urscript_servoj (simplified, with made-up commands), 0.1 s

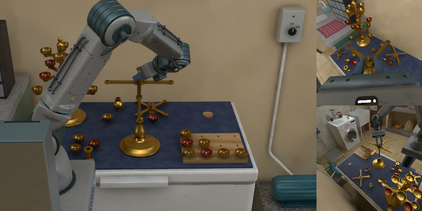R joints 92 28 43 109 38 62 63, 435 -275 307, 57 55 -61, 69 -72 -1, 27. Torso joints 606. Base. Camera -1047 -278 1019, 87 -4 -49, -4 -100 1
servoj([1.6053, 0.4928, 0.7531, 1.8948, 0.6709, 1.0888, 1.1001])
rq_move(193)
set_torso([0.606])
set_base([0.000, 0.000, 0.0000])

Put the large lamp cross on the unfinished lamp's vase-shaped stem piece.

servoj([1.5963, 0.5701, 0.7424, 1.9347, 0.6559, 1.0032, 1.0404])
rq_move(255)
